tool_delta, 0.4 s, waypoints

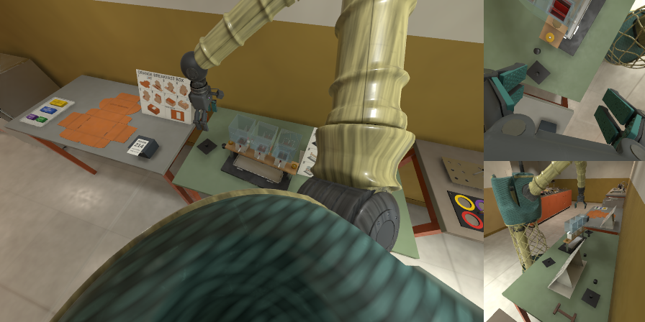R -153 508 546, 1 100 0, -22 1 -98, 112. Base. Head -34 57. Camera 1637, 0 84 54, 100 0 0

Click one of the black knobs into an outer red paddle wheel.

R502498500500500500500 B500500519 E501500
